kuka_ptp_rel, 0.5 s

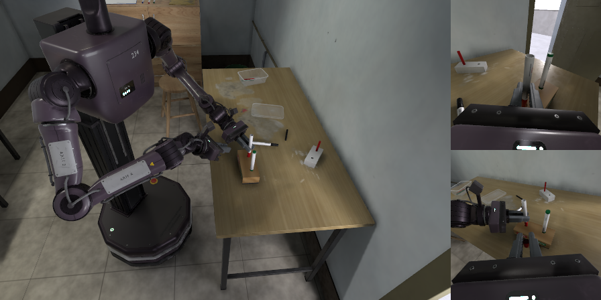R joints 28 34 -53 115 -36 -29 -127, 450 83 886, 40 74 -54, 88 -48 0, 12. L joints -21 39 -16 112 3 -9 -150, 512 197 817, 90 -33 -30, -34 -94 0, 13. Torso joints 691. Base. Camera 748 -595 1614, -29 65 -71, 90 43 3

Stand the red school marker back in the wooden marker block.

R: GRIP(0.0)
L: PTP_REL {A1 0.95, A2 -1.36, A3 -1.67, A4 -3.44, A5 0.80, A6 2.30, A7 -1.24}
L: GRIP(35.7)
